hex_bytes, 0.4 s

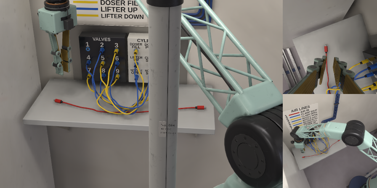R -313 701 1524, -2 100 2, 57 0 82, 22. Camera 856, -1 48 88, 100 1 0

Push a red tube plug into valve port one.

87A73DB848117F361DE01
